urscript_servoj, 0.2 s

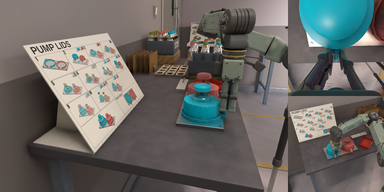R joints 33 106 -77 122 111 -92 108, 556 202 56, 0 0 -100, -29 -96 0, 14. Torso joints 570. Base. Camera 793 804 315, 4 -94 -35, -100 -3 -2
servoj([0.5783, 1.8561, -1.3412, 2.1364, 1.9333, -1.5996, 1.8934])
rq_move(225)
set_torso([0.570])
set_base([0.000, 0.000, 0.0000])

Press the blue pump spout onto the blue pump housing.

servoj([0.5758, 1.8447, -1.3606, 2.1427, 1.9148, -1.5893, 1.8956])
rq_move(255)
